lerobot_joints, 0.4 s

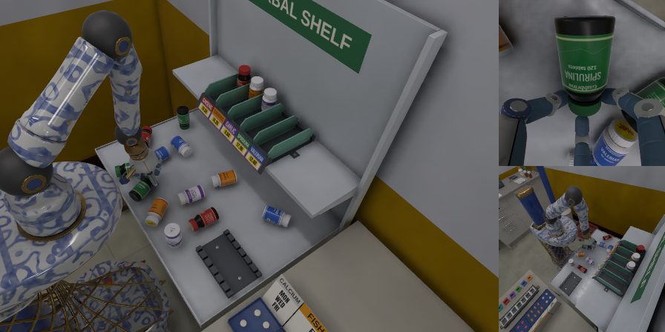R joints -9 46 13 139 30 -16 -96, 359 124 771, 16 7 -98, 9 99 9, 36, tips 0 -26 147, 27 17 148, -18 11 147. Torso joints 569. Base. Camera 142 -658 1728, 42 50 -76, 81 -59 5
{"j1.pos": -9.4, "j2.pos": 45.5, "j3.pos": 12.8, "j4.pos": 138.9, "j5.pos": 29.8, "j6.pos": -15.9, "j7.pos": -96.4, "grip.pos": 26, "thumb_x.pos": 0.0, "thumb_y.pos": -25.5, "thumb_z.pos": 146.8, "index_x.pos": 26.9, "index_y.pos": 17.4, "index_z.pos": 147.9, "middle_x.pos": -18.1, "middle_y.pos": 10.7, "middle_z.pos": 146.8, "t1.pos": 569.3, "forward.pos": 0.0, "left.pos": 0.0, "turn_left.pos": 0.0}

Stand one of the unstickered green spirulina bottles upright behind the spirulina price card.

{"j1.pos": -7.1, "j2.pos": 38.9, "j3.pos": 12.9, "j4.pos": 140.9, "j5.pos": 28.9, "j6.pos": -12.8, "j7.pos": -96.1, "grip.pos": 15, "thumb_x.pos": 0.0, "thumb_y.pos": -22.6, "thumb_z.pos": 145.8, "index_x.pos": 23.6, "index_y.pos": 11.8, "index_z.pos": 146.8, "middle_x.pos": -18.0, "middle_y.pos": 10.7, "middle_z.pos": 146.9, "t1.pos": 569.3, "forward.pos": 0.2, "left.pos": 0.1, "turn_left.pos": 0.0}
